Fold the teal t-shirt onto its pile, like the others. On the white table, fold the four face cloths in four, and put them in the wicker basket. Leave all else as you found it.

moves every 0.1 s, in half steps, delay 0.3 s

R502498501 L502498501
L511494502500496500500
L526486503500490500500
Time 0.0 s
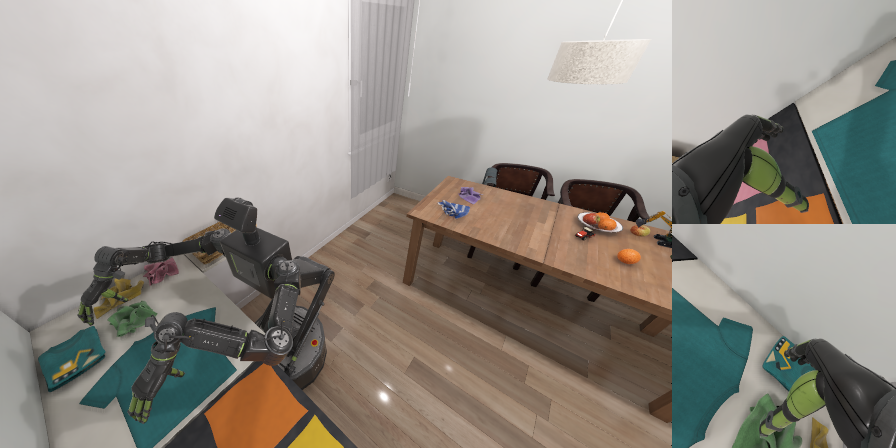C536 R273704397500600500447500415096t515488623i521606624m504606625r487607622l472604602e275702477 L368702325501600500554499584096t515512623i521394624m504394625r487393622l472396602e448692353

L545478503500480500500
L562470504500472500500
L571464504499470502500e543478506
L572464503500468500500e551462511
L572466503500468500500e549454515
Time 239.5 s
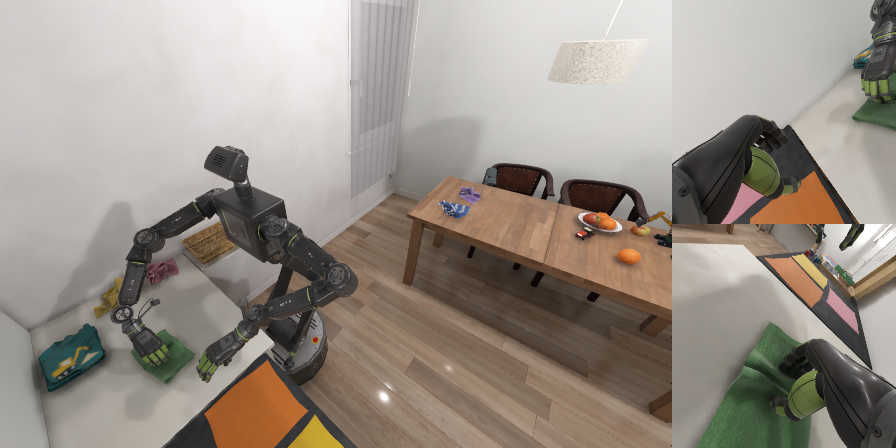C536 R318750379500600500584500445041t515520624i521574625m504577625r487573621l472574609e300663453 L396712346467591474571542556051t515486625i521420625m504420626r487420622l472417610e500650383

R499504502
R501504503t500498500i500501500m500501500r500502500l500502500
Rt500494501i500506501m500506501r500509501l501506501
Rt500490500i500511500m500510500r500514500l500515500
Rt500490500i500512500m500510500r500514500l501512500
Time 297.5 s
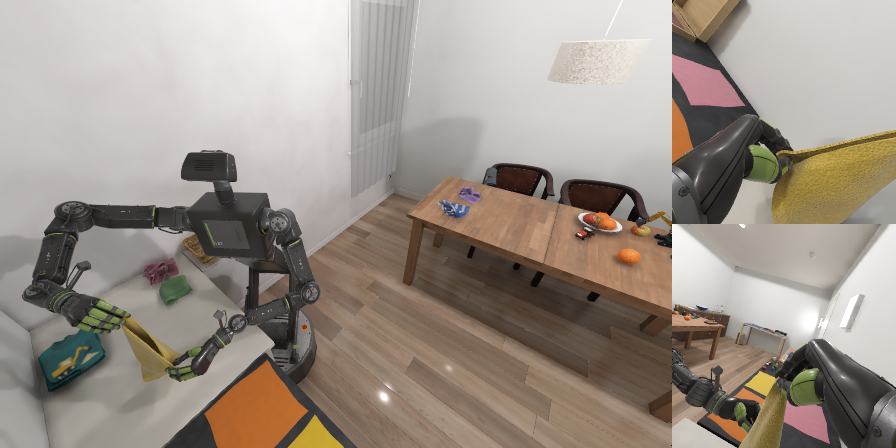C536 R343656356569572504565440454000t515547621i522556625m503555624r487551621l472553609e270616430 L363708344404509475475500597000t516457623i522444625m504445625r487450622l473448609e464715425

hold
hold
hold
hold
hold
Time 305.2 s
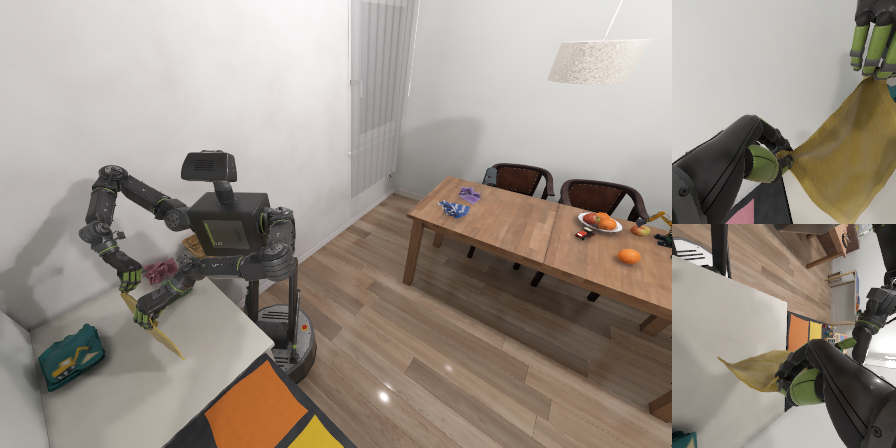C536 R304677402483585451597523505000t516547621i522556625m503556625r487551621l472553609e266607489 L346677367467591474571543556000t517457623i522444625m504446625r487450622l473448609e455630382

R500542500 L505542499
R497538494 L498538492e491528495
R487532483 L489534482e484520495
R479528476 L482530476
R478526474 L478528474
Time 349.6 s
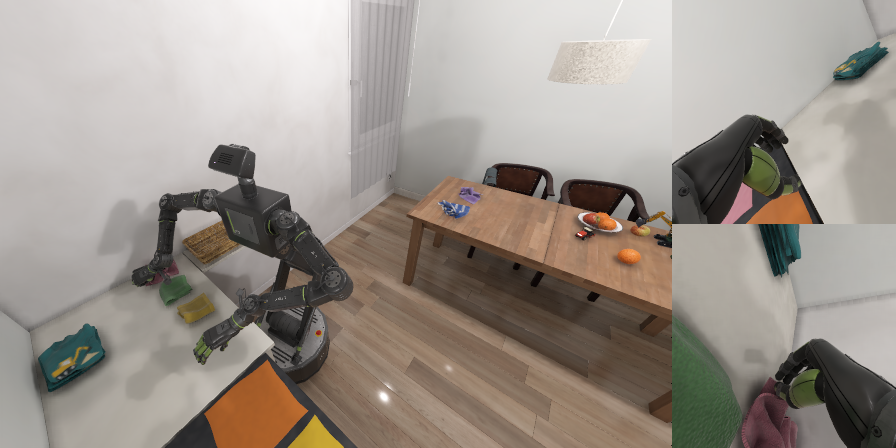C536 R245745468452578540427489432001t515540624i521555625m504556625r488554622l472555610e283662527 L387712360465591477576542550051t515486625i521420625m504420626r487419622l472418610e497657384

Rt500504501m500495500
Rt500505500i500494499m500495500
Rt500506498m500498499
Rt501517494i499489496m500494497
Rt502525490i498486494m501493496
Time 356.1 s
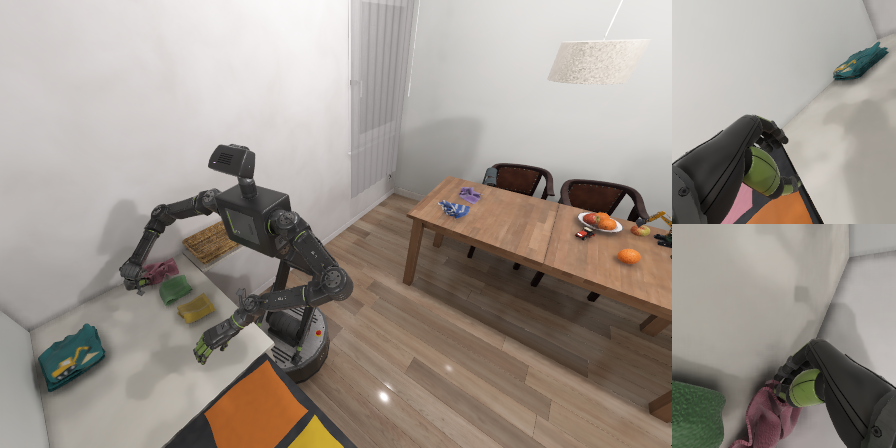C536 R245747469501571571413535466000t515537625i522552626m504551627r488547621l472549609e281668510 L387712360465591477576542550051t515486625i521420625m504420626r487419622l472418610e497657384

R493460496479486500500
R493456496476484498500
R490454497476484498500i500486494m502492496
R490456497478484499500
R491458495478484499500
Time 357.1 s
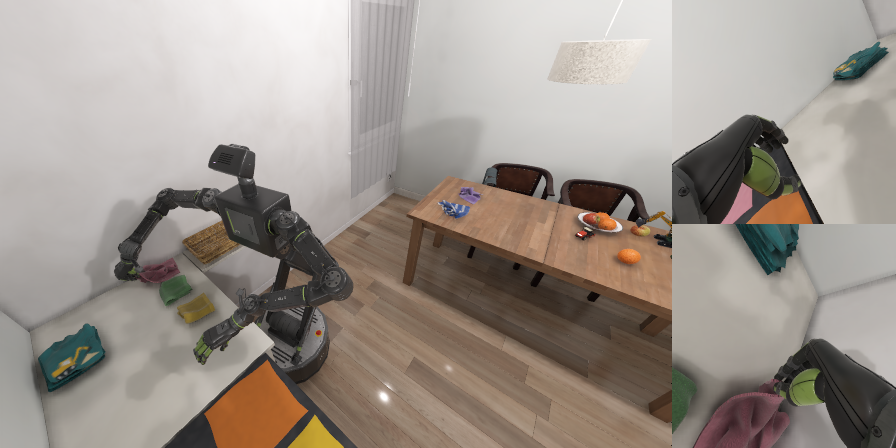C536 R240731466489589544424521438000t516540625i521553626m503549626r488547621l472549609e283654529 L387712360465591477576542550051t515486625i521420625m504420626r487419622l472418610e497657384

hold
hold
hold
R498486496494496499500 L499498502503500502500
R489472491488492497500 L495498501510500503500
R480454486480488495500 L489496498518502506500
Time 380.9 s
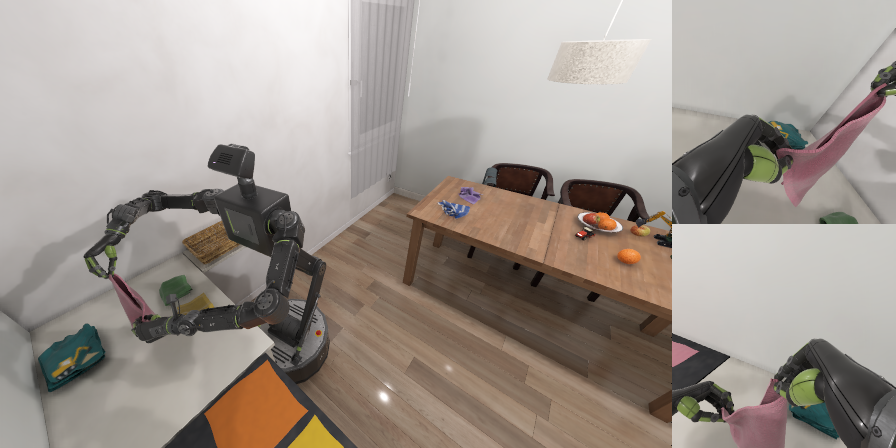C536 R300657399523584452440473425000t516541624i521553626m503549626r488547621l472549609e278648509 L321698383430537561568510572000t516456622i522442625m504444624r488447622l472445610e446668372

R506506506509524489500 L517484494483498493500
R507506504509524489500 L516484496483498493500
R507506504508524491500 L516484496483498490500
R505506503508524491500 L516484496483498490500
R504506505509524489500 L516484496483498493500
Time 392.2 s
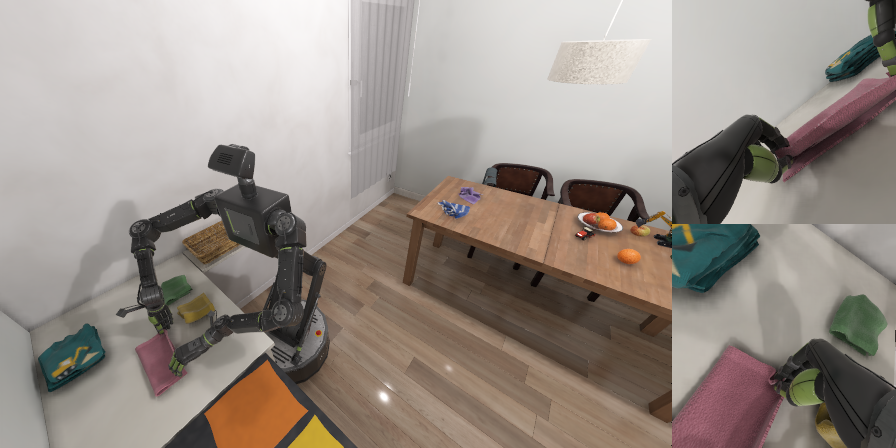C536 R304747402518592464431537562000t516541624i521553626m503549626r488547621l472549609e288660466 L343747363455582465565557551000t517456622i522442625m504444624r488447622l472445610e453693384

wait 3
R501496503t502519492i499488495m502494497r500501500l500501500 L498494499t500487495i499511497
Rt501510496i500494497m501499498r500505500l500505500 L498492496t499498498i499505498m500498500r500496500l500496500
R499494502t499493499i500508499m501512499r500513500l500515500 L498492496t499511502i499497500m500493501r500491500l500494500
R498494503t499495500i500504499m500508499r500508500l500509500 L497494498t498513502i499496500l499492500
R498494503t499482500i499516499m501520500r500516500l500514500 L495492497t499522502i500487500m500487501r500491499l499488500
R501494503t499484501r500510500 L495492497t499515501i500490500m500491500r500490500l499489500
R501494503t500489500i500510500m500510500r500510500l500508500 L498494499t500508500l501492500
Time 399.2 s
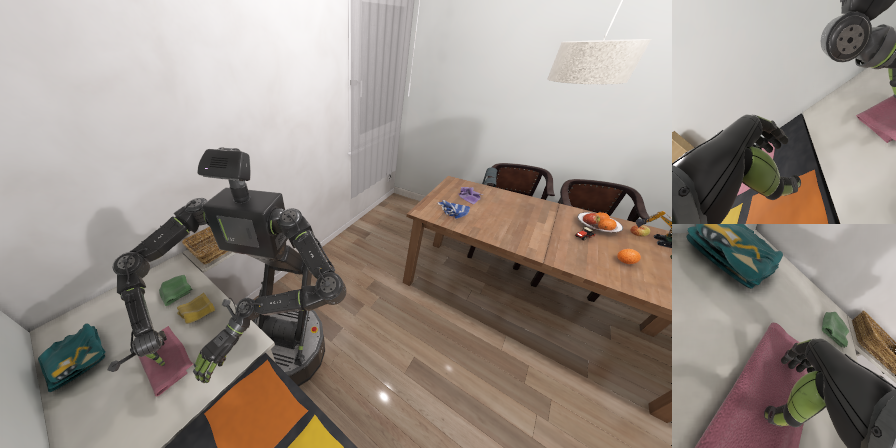C536 R318746375500600500426500568070t515504624i521589625m504589625r487590621l473592608e305664416 L390715347474590466554543573051t515486624i521420625m504419625r487419622l473417609e492666388

R501506503
hold
Ri499501500
Rm501501500
Rt499499500
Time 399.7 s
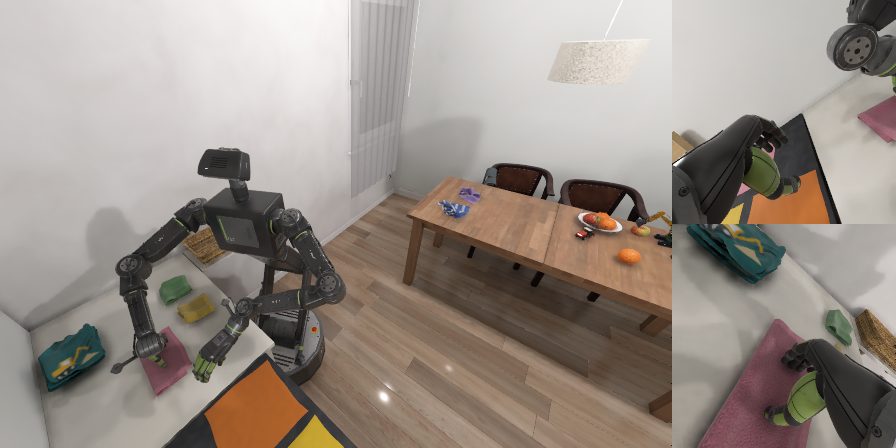C536 R318750374500600500426500568070t515504624i521589625m504589625r487590621l473592608e306666416 L391715347475591466554542573051t515486624i521420625m504419625r487419622l473417609e492665388

Rt499499500
Rt499499501
L498500503
Ri500501501
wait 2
Rt500504500i500497500m500498500r500495500l500495501
R499502502t500513500i500493500m500496500
R499504502t501521499i500489500m500494500
R499506502t501520498i500489499m500493499r500497500l500497500
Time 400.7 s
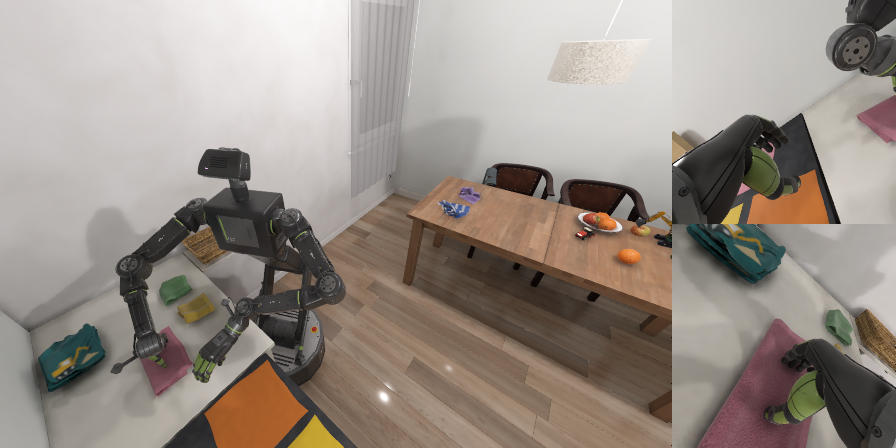C536 R318750374500600500426500568071t515504625i521590626m504590625r487590621l473592608e307666416 L390715347475591466554542573051t515486624i521420625m504419625r487419622l473417609e492666388

Rt501514498i500489499m500491500r500493500l500494500
Ri500490499m500490500r500489500l500489500
Rt500502499r500490500l499493500
Rt500497500i500498500m500498500r500496500l500497500
Rt499489501i500505500m500504500r500505500l500505500
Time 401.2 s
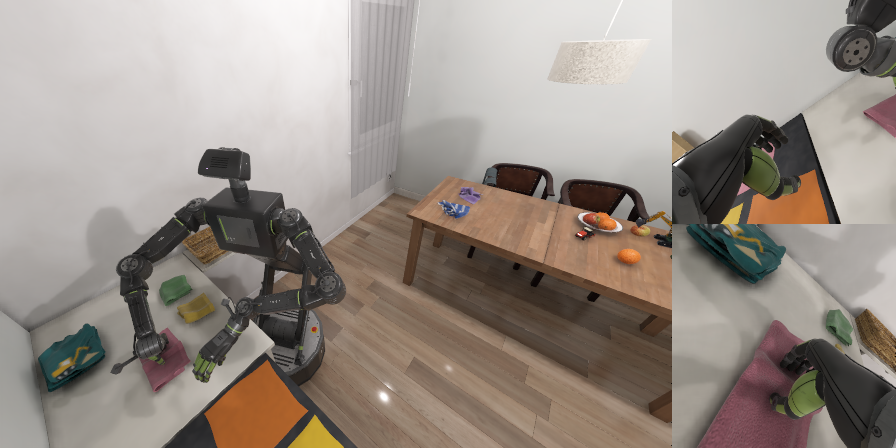C536 R318750374500600500426500568041t516524624i521579625m504582624r487583621l473584609e307666416 L390715347475591466554542573051t515486624i521420625m504419625r487419622l473417609e492666388

Rt499485501i500509500m500508500r500510500l501509500
Rt499485501i500510500m500508501
Rt500487500i500509500m500507501
Rt500490500i500507500m499505501l500501500
hold
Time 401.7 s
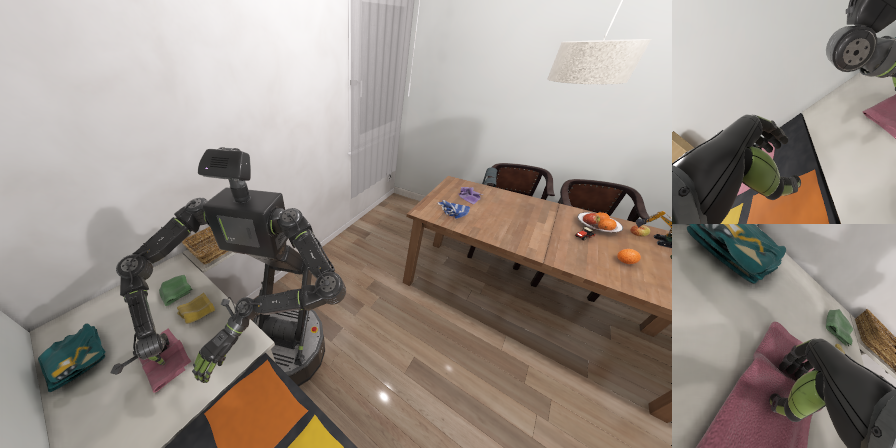C536 R318750374500600500426500568044t515519624i521577625m504579624r487579622l472582609e307666416 L390715347475591466554542573051t515486624i521420625m504419625r487419622l473417609e492666388

Rt500500501i500501501m500502501r500496500l500496500
Rt501512500i500494500m500498500r500494500l500494500
Rt501522499i500490500m500495500
Rt502527496i500487499m500494499
Rt501521496i500488499m500493499r500497500l500498500
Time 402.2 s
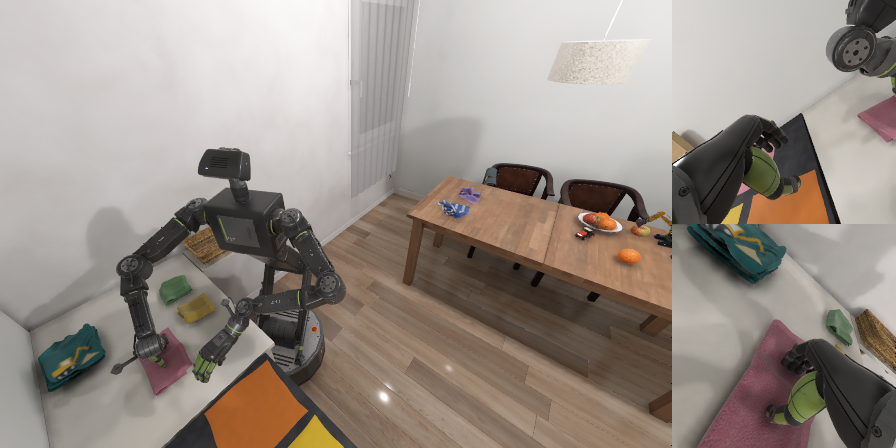C536 R318750374500600500426500567063t515506624i521585625m504585625r487583622l473585609e307666416 L390715347475591466554542573051t515486624i521420625m504419625r487419622l473417609e492666388

Rt501513497i500489499m500492500r500494500l500494500
Rt500504499m500493500r500493500l500493500
Rt500498502i500496500r500493500l500493500
Ri500497500m500497501r500494500l500494500
Rt499495502i500499500
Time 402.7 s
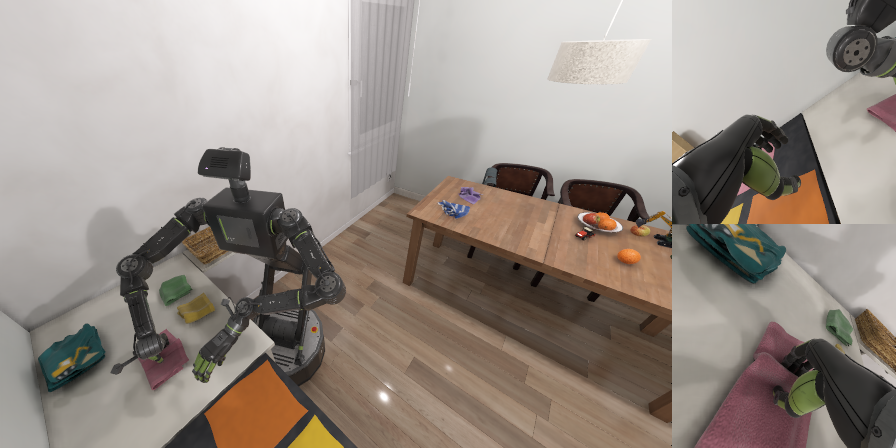C536 R318750374500600500426500568025t516534621i521572625m504576624r487576622l473578609e307667416 L390715347475591466554542573051t515486624i521420625m504419625r487419622l473417609e492666388

Rt500499501i500497500m500497501r500496500l500496500
Rt500506498i500494499m500496499
Rt501511497i500491499m500495499l500498500
Rt501513496i500491498m500494499r500498500l500498500
Rt501511496i500492498r500498500l500498500
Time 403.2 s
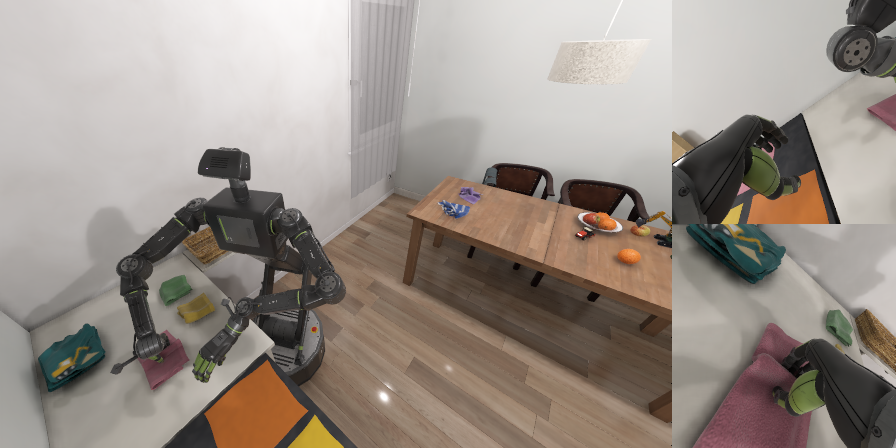C536 R318750375500600500426500568022t516532623i521568625m504571625r487567622l473569609e307667416 L390715347475591466554542573051t515486624i521420625m504419625r487419622l473417609e492666388

Rt501509497i500492498m500496500r500497500l500497500
Rt501509497m500496499r500497500
Rt501509497i500492498l500498500
Rt501510497m500496499r500498500l500498500
Ri499491498
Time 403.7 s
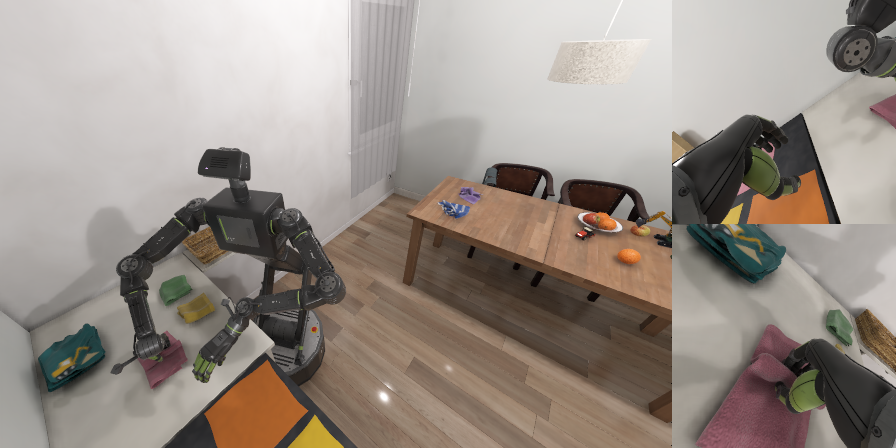C536 R318750374500600500426500568009t516540621i521563624m504565624r487563622l472565609e307667416 L390715347475591466554542573051t515486624i521420625m504419625r487419622l473417609e492666388

Rr500498500
Rt501510496m500496499l500499500
Rt501511496i500490497r500498500l500499500
hold
Rm501496499l500499500
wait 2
Rt501512496r500499500
hold
Rm500496499l500499500
Ri499489497r500498500
R501502503m500495499
R501492503t501512495
R501480503l500499500e498484496
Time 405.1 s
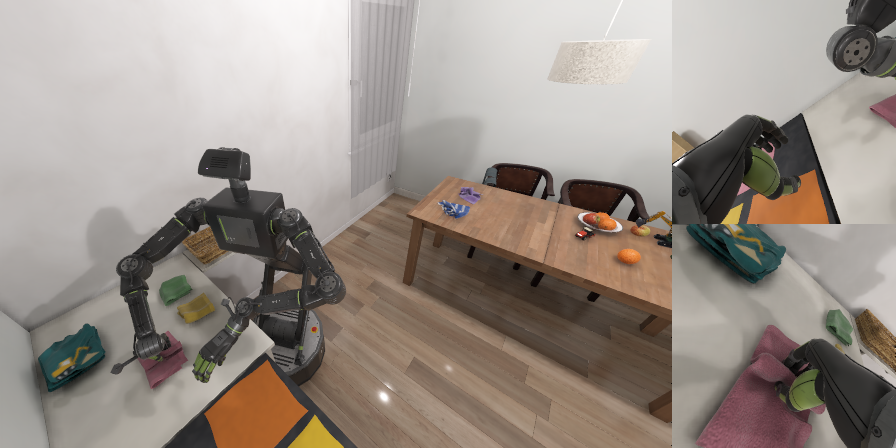C536 R318750374500600500426500568007t516541622i521563625m504563624r487560622l472561609e307666416 L390715347475591466554542573051t515486624i521420625m504419625r487419622l473417609e492666388

R499464502t501513495i500488497
R500450500r500499500
R501446503i500488496m500495498
R501446503t501514494r500498500l500499500
R499446502i499488496
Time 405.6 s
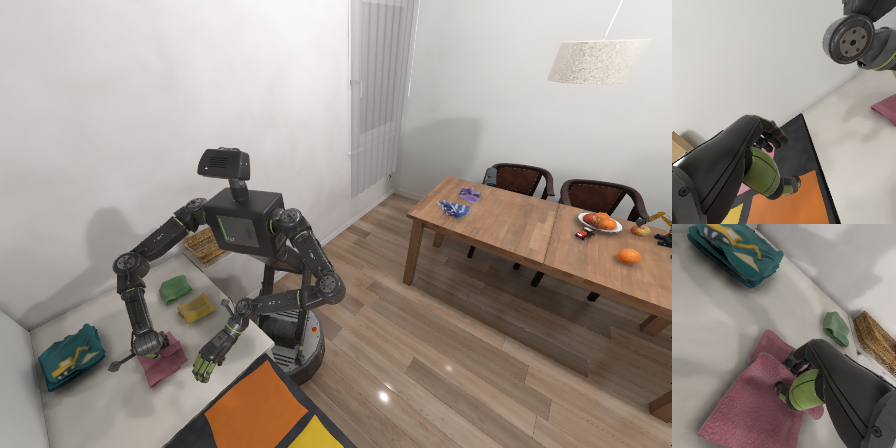C536 R318745374500600500426500567007t516540622i521562625m504562625r487558622l472559609e306663416 L390715347475591466554542573051t515486624i521420625m504419625r487419622l473417609e492666388

R499446502
R499446502e494468499
R501446503e498456496
R502446501e499450497
R502446501e499454497
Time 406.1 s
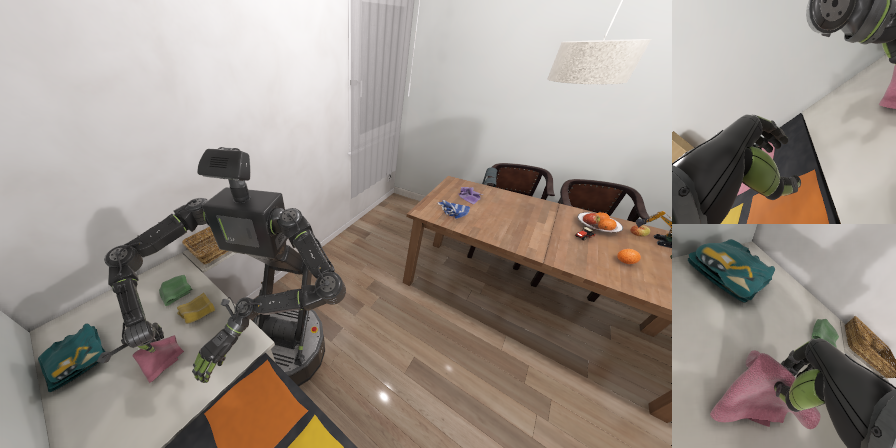C536 R318731375500600500426500568007t516540622i521562625m504561625r487557622l472558609e301656417 L390715347475591466554542573051t515486624i521420625m504419625r487419622l473417609e492666388

R501446503e504452498
R499450502e504450500
R501458503e504462500 L501498503
R501468503e504472500
R499482502e506484497
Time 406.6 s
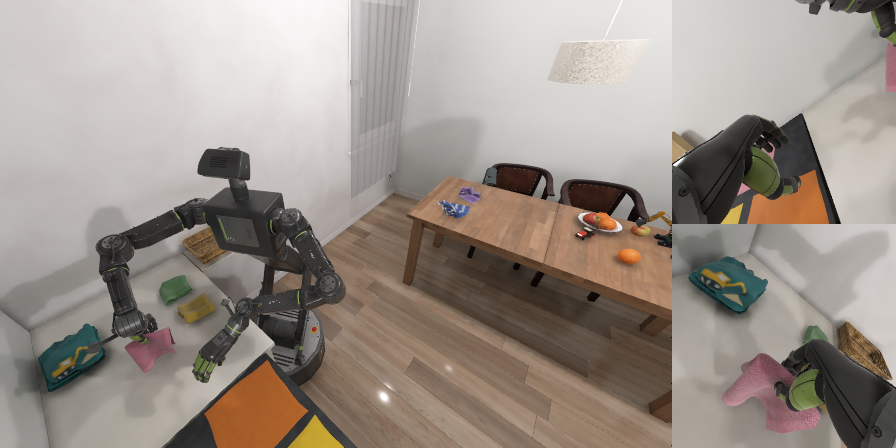C536 R318717375500600500426500568007t516540622i521562625m504561625r487557622l472558609e301643417 L390715347475591466554542573051t515486624i521420625m504419625r487419622l473417609e492665388

hold
hold
hold
hold
R501498503
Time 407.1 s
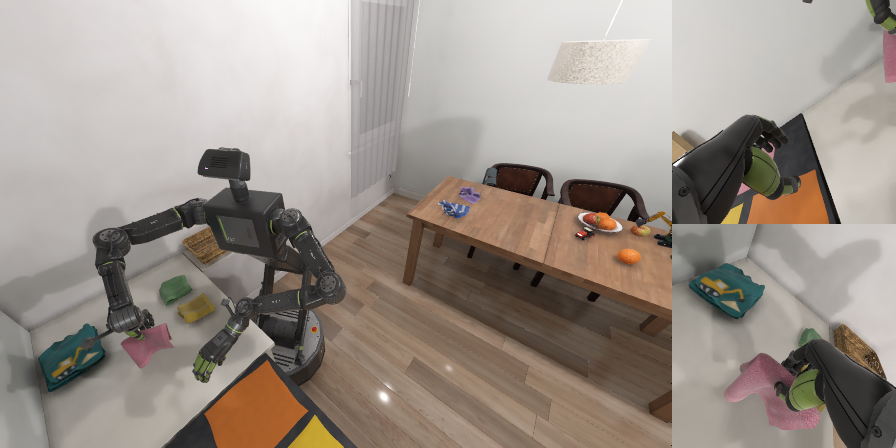C536 R318712374500600500426500568007t516540622i521562625m504561625r487557622l472558609e301636417 L390715347475591466554542573051t515486624i521420625m504419625r487419622l473417609e492666388

hold
hold
hold
hold
hold
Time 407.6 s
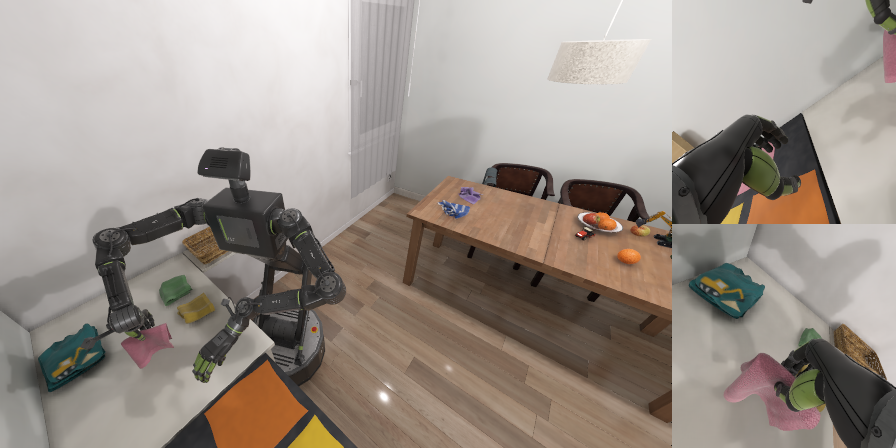C536 R318712374500600500426500568007t516540622i521562625m504561625r487557622l472558609e301636417 L390715347475591466554542573051t515486624i521420625m504419625r487419622l473417609e492666388

hold
hold
hold
hold
hold
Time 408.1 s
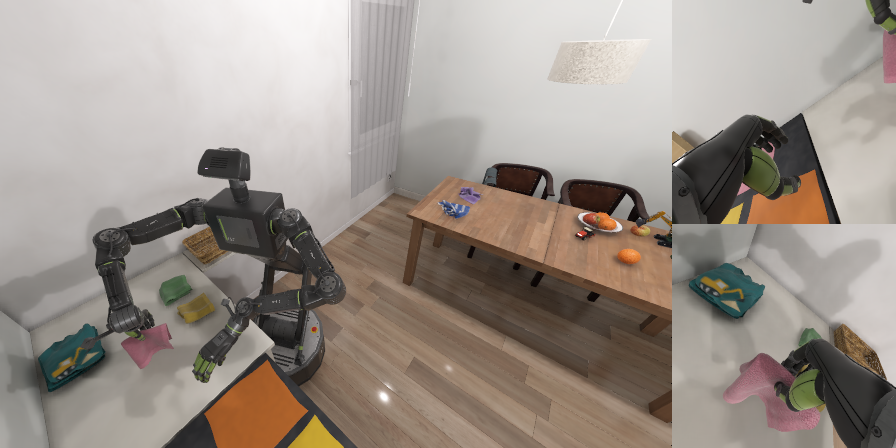C536 R318712374500600500426500568007t516540622i521562625m504561625r487557622l472558609e301636417 L390715347475591466554542573051t515486624i521420625m504419625r487419622l473417609e492666388

hold
hold
hold
hold
hold
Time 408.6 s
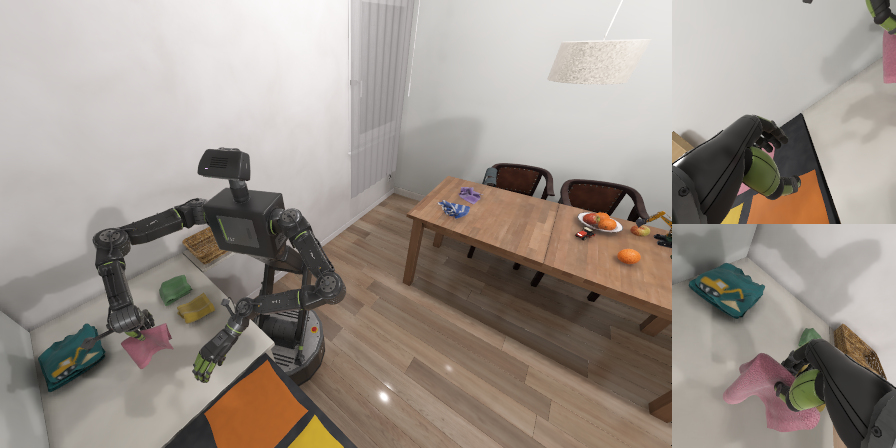C536 R318712374500600500426500568007t516540622i521562625m504561625r487557622l472558609e301636417 L390715347475591466554542573051t515486624i521420625m504419625r487419622l473417609e492666388

hold
hold
R499498506
R489496519499494497500
R475494534500486496500
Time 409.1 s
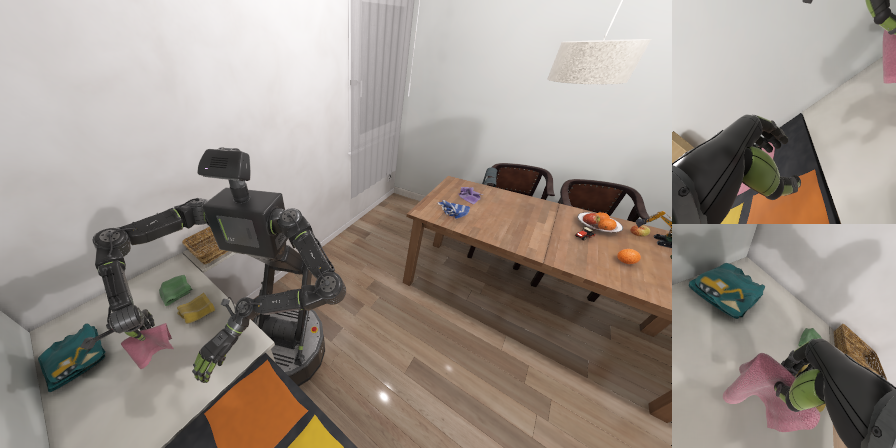C536 R318712374500600500426500568007t516540622i521562625m504561625r487557622l472558609e301636417 L390715347475591466554542573051t515486624i521420625m504419625r487419622l473417609e492666388

R459492555500478493500
R447490571500474493500
R442490580501470491500
R442490580501470491500
R443490578501470491500t501515494e437492597
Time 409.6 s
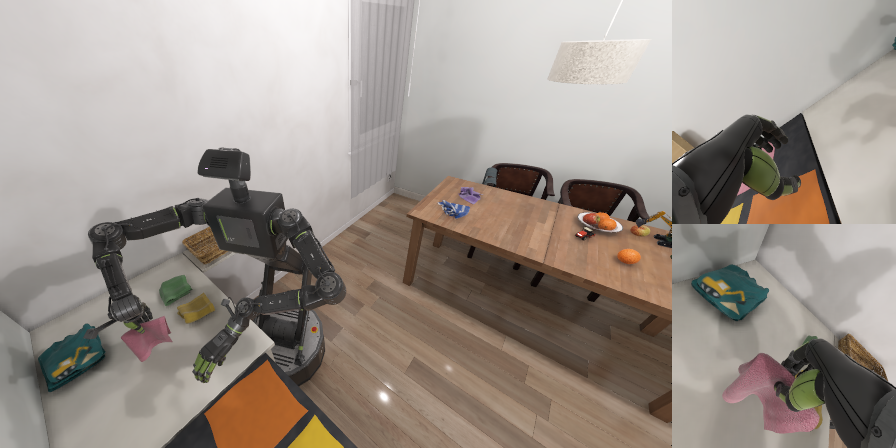C536 R312711383504600500419503558006t516540622i521562625m504561624r487557622l472558609e294634424 L391715347475591466554542573051t515486624i521420625m504419625r487419622l473417609e492666388

R446490577502470492500e446492601
R445490579502470492500
R445490579501470491500m500495499
R445488579501470491500
R446490577502470492500
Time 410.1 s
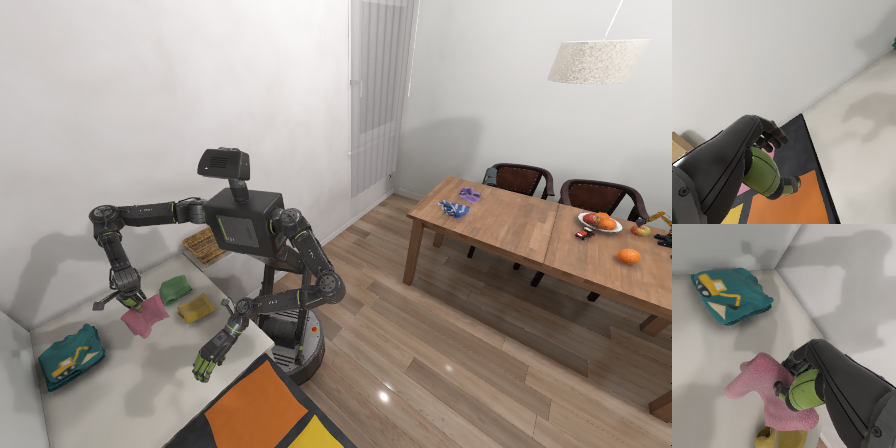C536 R297709404512599503406510533006t517540622i521562625m504561624r487557622l472558609e275632449 L390715347475591466554542573051t515486624i521420625m504419625r487419622l473417609e492666388

R446492577502470492500r500499499l500499500
R446490577501470491500
R446490577501470491500
R445490579502470492500
R447492580502470492500e545562614
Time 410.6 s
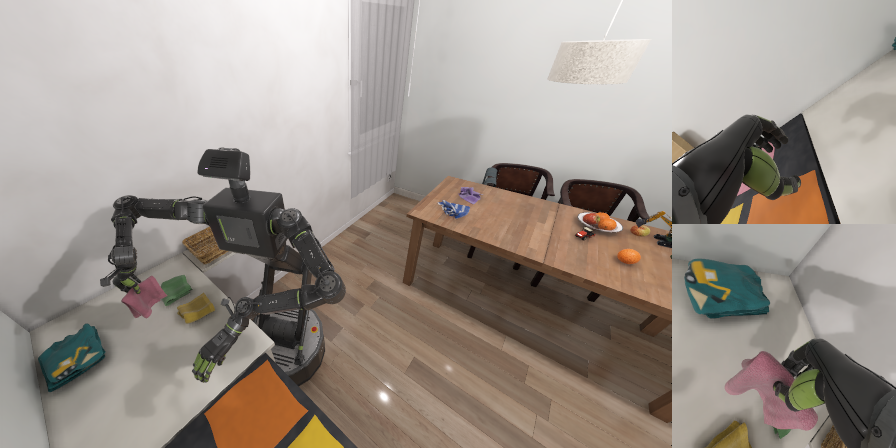C536 R282707425519598508402519506006t518540622i521561625m504560625r487556622l472558609e267641485 L390715347475591466554542573051t515486624i521420625m504419625r487419622l473417609e492666388

R453492581501470491500
R469498586501468491500
R484504592501468491500t499516494i500487496e571548592
R493506595502468492500e576542584
R494506594502468492500e577532575
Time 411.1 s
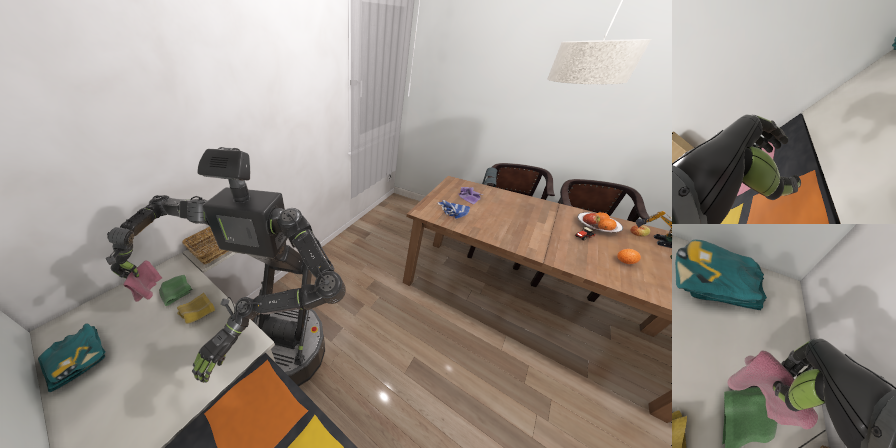C536 R268705446525596514406527480006t518540622i521561625m504559625r487556621l472557609e277659518 L390715347475591466554542573051t515486624i521420625m504419625r487419622l473417609e492666388

R494508594501466491500m501495498r500499500l500499500e577520566
R494508594501468491500e575514558
R494506594501468491500t499516493e570508547
R495506592502468489500e562500541
R492506593503466490500e556498535
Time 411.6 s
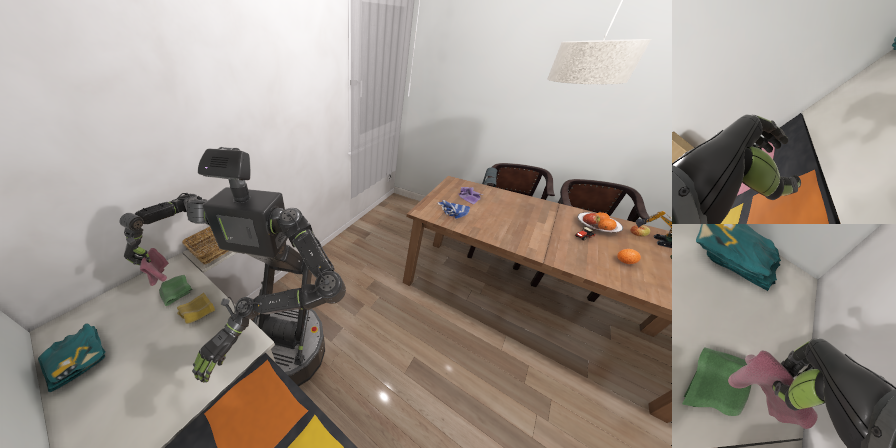C536 R265707471527594522419535453006t519540623i521561626m504559625r487555621l472557609e297668540 L390715347475591466554542573051t515486624i521420625m504419625r487419622l473417609e492666388

R494508587502468492500e547486530
R499516566501478494500e534428536
R504522544501488498500e521370535
R507524532501494498500e507362520
R509524528501496498500e501390503
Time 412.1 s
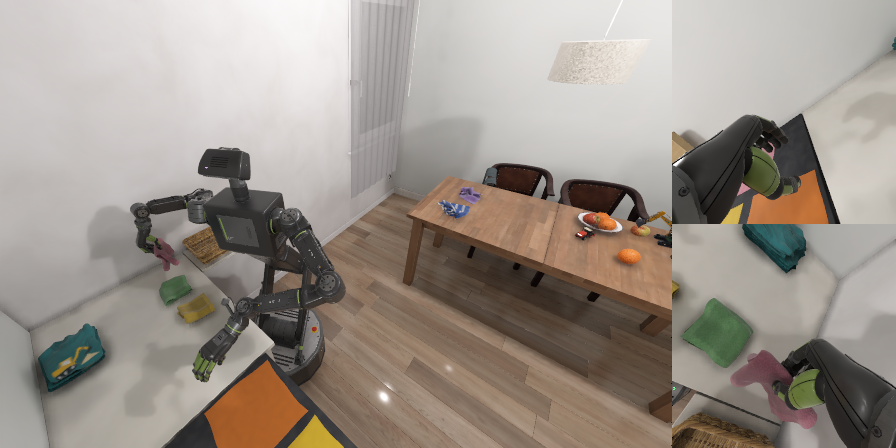C536 R263710495528591531438541433005t519540623i521561626m505559625r487555621l472556609e314668550 L390715347475591466554542573051t515486624i521420625m504419625r487419622l473417609e492666388

R510530527e503426499
R509532524e502454497
R507520516499500502500e504476500
hold
hold
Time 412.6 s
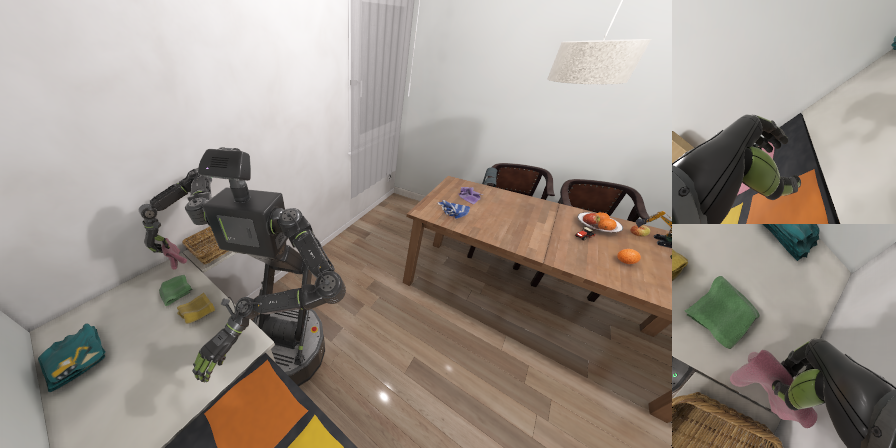C536 R265718504528590533442543431005t520540623i521561626m505559625r487555621l472556609e316640555 L390715347475591466554542573051t515486624i521420625m504419625r487419622l473417609e492666388

hold
hold
hold
R502496497
R503496495
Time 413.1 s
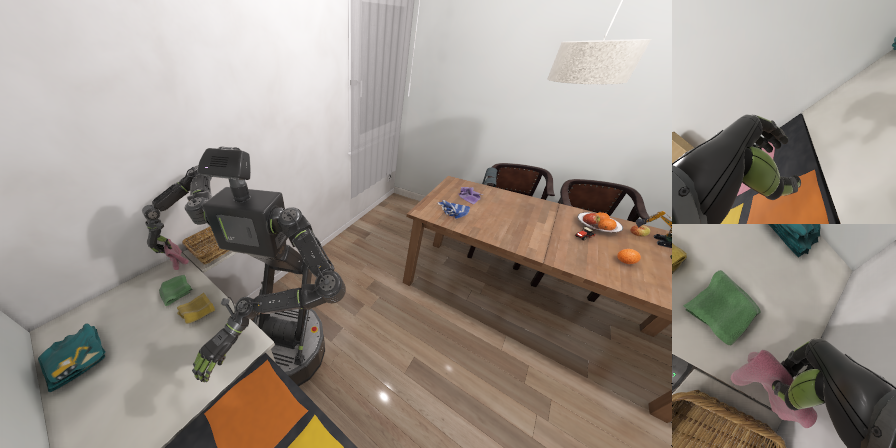C536 R266720505527591532442542431005t520540623i521561626m505559625r487555621l472556609e317637555 L390715347475591466554542573051t515486624i521420625m504419625r487419622l473417609e492665388

hold
R502498497
R501498498
hold
hold
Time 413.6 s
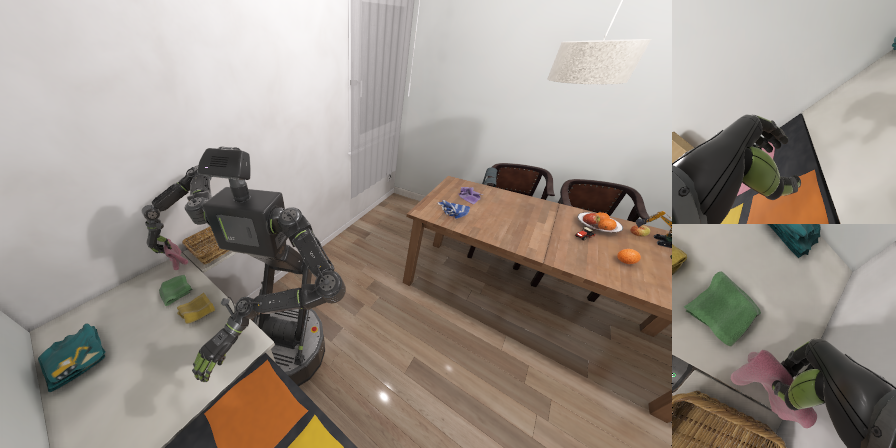C536 R266719505527591532442542431005t520540623i521561626m505559625r487555621l472556609e316636555 L390715347475591466554542573051t515486624i521420625m504419625r487419622l473417609e492665388

hold
hold
hold
R497504494501500498500e489494496
R492510486e473490487
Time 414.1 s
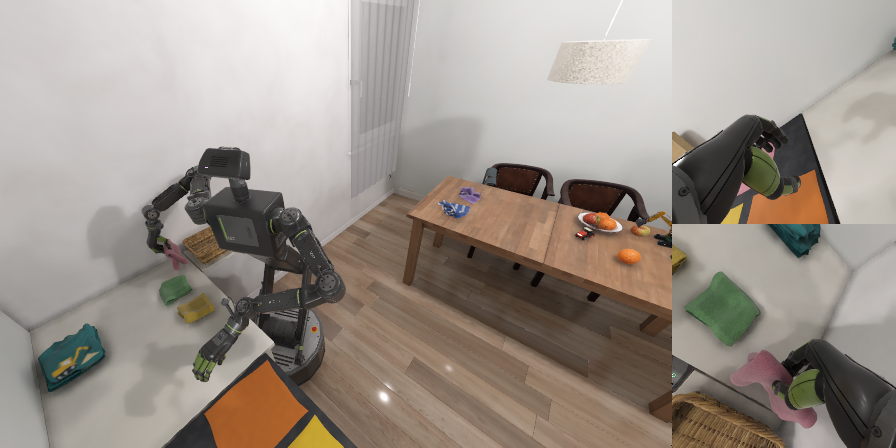C536 R266719505527591532442542431005t520540623i521561626m505559625r487555621l472556609e316637554 L390715347475591466554542573051t515486624i521420625m504419625r487419622l473417609e492665388

R484518479504500498500e457486478
R480524475505500496500e449496473
R479526472505498496500e446506469
R478526471505498496500e452512472
R479526472506500497500
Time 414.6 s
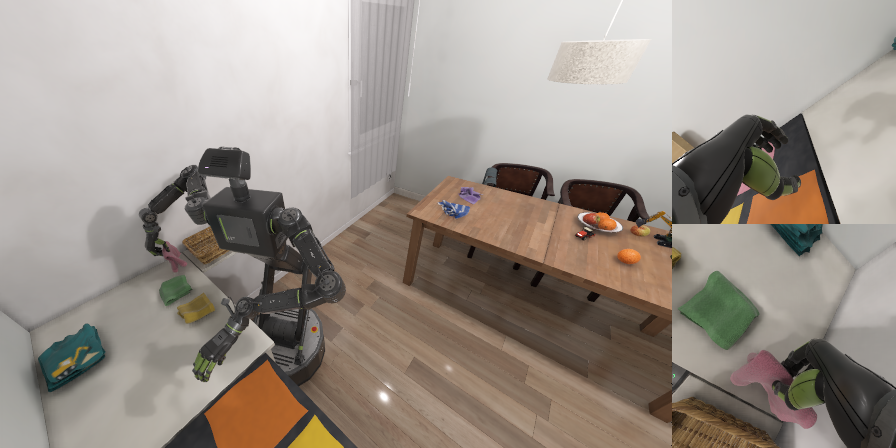C536 R263723502529590534442544431005t520540623i521561626m505559625r487555621l472556609e311635552 L390715347475591466554542573051t515486624i521420625m504419625r487419622l473417609e492666388

R479526472506500497500
R479526472507500495500
R479526472506500494500
R481528473506500494500t498517493
R479528472507500495500
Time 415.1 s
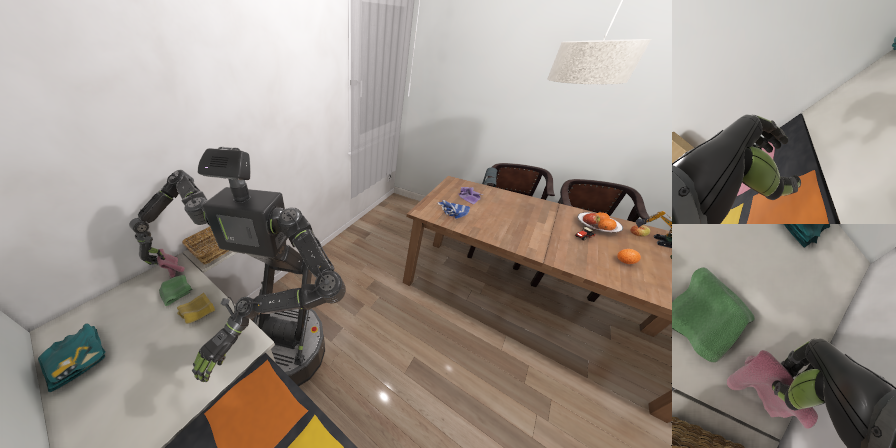C536 R257730495532586539445550434005t520540623i521561626m505559625r487555621l472556609e297638543 L390715347475591466554542573051t515486624i521420625m504419625r487419622l473417609e492666388

R479526472506500497500
R479524472505500496500
R478524474506500494500
R477524473507500495500
R478524471506500497500
